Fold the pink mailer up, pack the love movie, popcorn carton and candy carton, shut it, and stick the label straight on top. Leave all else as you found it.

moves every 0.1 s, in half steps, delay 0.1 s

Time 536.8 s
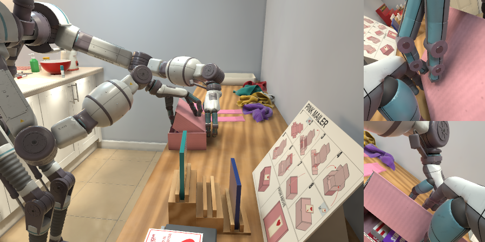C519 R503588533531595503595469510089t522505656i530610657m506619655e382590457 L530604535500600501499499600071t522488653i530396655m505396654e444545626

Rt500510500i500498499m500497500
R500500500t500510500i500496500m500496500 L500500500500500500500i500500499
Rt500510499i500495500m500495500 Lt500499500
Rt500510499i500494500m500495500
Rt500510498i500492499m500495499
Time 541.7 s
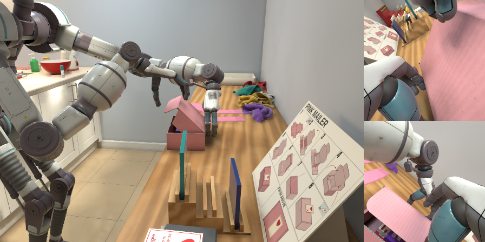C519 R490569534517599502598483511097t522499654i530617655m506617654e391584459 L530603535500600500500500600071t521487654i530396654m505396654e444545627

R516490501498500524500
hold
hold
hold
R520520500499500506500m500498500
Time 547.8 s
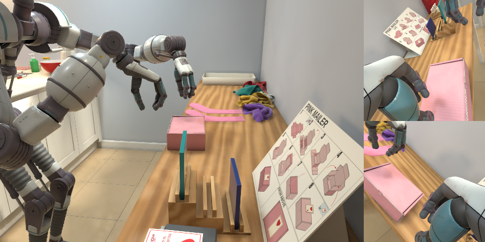C519 R467565494503600501597496523029t521534654i529583655m506583655e366579427 L499569569504600496447505585024t522464652i530420654m505418654e417535687

R447476407501494494500 L428472574497466500500
R446480408501494494500 L428474574497466502500t500501500
R450478415501494494500 L428470574497466500500
R469486446 L426470574497468500500
L432472569498470501500
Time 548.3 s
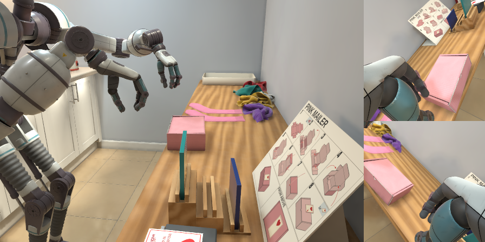C519 R454559471510600502596490528029t521534654i529583655m506583654e345573412 L480562587507600495424509565030t521467653i530417654m505417654e396524707

R502502499 L459484546498480501500
L486496518
hold
hold
L502500499501500502500
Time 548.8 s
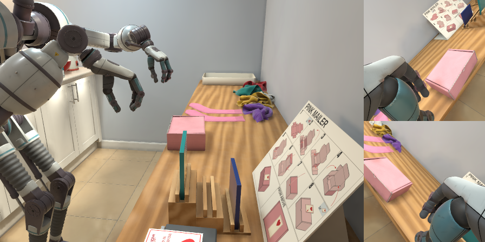C519 R454559470509600502596491528029t521534654i529583655m506583654e345573412 L472559595508600494417509555030t521467653i530417654m505417654e389520712

hold
hold
R498500501
hold
hold
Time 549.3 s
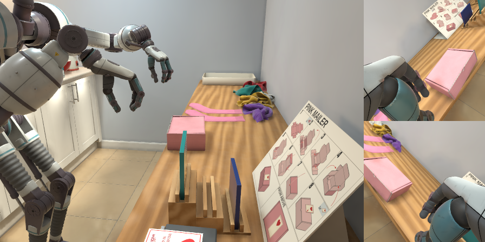C519 R453559470509600502596491528029t521534654i529583655m506583654e345573412 L472559595507600495417509555030t521467653i530417654m505417654e389520712

R500500500
hold
R502502476500502497500
R505506431501508494500
R507510397501512492500
R506510385501512492500
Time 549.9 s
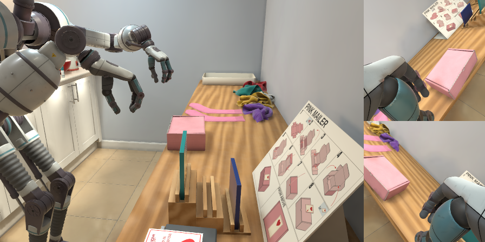C519 R454560462511599502596489524029t521534654i529583655m506583654e337571409 L472559595507600495417509555030t521467653i530417654m505417654e389520712

R507510384501512492500e437498490
R507510384500514490500e445502497
R507512387500514490500e452504499
R507512387498514491500e459502499
R509510386498514491500
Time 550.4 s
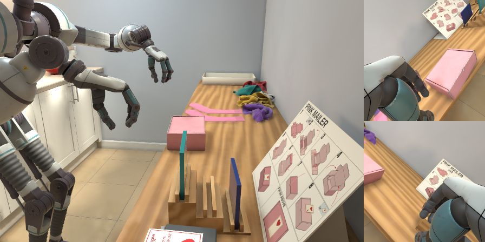C519 R456562432519598502597481513029t521534654i529583655m506583654e323571407 L472559595507600495417509555030t521467653i530417654m505417654e389520712

R509510386500514490500
R509512386500514490500
R509512386498514491500
R507512387498514491500e491506504
R507510387498514491500e496508505
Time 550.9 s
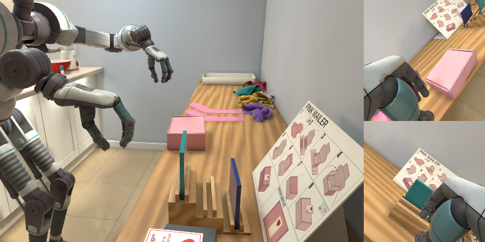C519 R459565402527596499596473502029t521534654i529583655m506583654e318571407 L472559595507600495417509555030t521467653i530417654m505417654e389520712

R508510388500514490500
R510510387497512490500
R510514387497512490500
R508516388498514491500
R507534410500512493500
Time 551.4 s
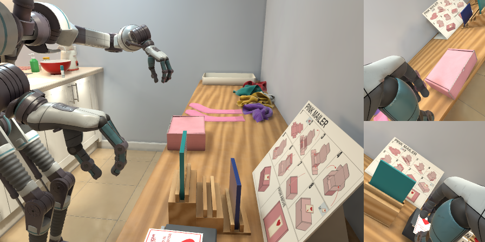C519 R462567373535594496593465492029t521534654i529583655m506583654e320571407 L472558595507600495417509555030t521467653i530417654m505417654e389520712

R505562444499508496500
R503566475
R502536493499502498500
R501508502
hold
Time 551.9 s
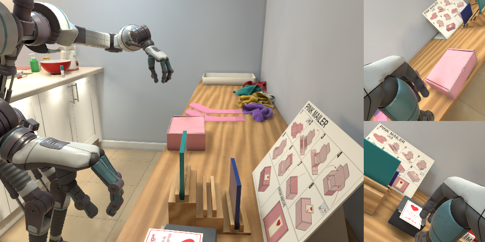C519 R463578362538593495592462487029t521534654i529583655m506583654e320574409 L472559595507600495417509555030t521467653i530417654m505417654e389520712

hold
R500500500
hold
R502500499
R502500499
hold
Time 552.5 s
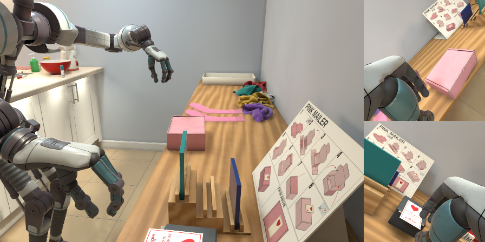C519 R463578362538593495592462487029t521534654i529583655m506583654e320574409 L472559595507600495417509555030t521467653i530417654m505417654e389520712

hold
R506514501498500484500
R510528503496500468500
R511540504494500459500
R512534503493500458500e494570572
R511538504493502458500
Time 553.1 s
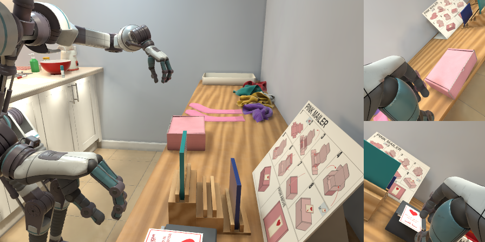C519 R466583363556582492581443489029t521534654i529583655m506583654e318586421 L472559595507600495417509555030t521467653i530417654m505417654e389520712

R512540503494502459500
R513538500494502459500
R514538499493502460500
R520540500494502462500
R531536501496502468500
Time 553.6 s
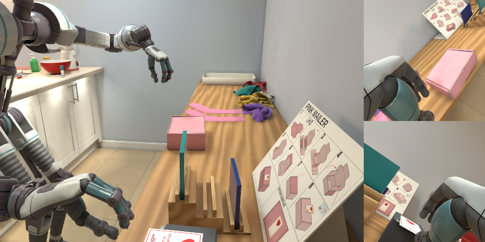C519 R470591363581557488556418492029t521534654i529583655m506583654e328601442 L472558595507600495417509555030t521467653i530417654m505417654e389520712

R546528498497500480500
R554518495
R544510492
R531508494
R516504498
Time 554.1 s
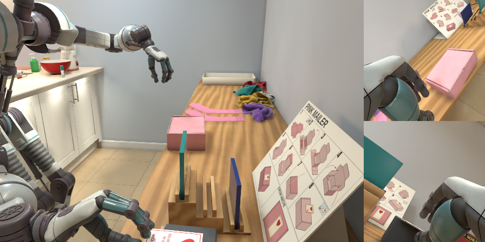C519 R481596362588546487545411493029t521534654i529583655m506583654e345602448 L472559595507600495417509555030t521467653i530417654m505417654e389520712

L500500500
hold
hold
Rt500503500i500497500m500499500
Rt500507500i500494500m500495500
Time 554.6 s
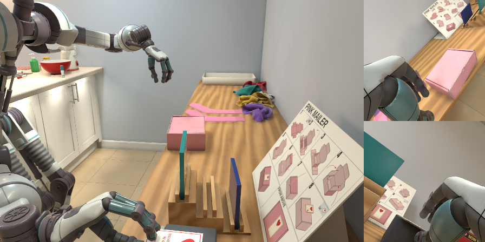C519 R482597362588546487546411493028t521534654i529582655m506583654e345602448 L472559595507600495417509555030t521467653i530417654m505417654e389520712

Ri500494500
Rt500506500i500494500m500495500
Rt500505500i500494500m500495500
Rt500505500i500494500m500495500
Rt500505500i500494500m500495500
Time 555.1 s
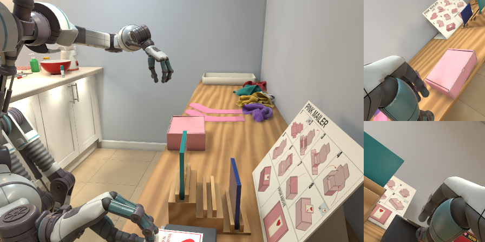C519 R482596362588546487546411493010t521544654i529572655m506575654e345602448 L472559595507600495417509555030t521467653i530417654m505417654e389520712

Rt500506500i500493500m500495500
Rt500506500i500494500m500495500
Rm500495500
Rt500503499i500498499m500495500
Rt500505498i500494498m500500499
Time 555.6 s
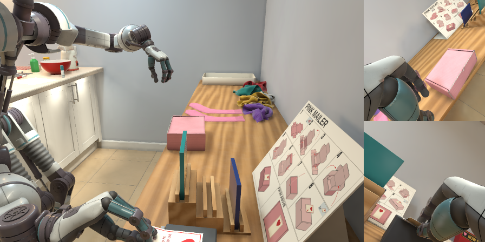C519 R482596362588546487546411493000t521548654i530567656m506568655e345602448 L472558595507600495417509555030t521467653i530417654m505417654e389520712

Rt500507498
hold
Ri500494498
Rm500499500
hold
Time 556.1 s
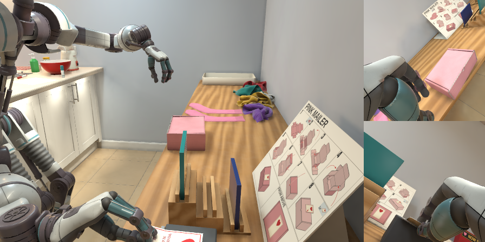C519 R482596362588546487546411493000t521549654i530567656m506569654e345602448 L472559595507600495417509555030t521467653i530417654m505417654e389520712

R500500500
R497490500
R493478500
R487464502
R482452503
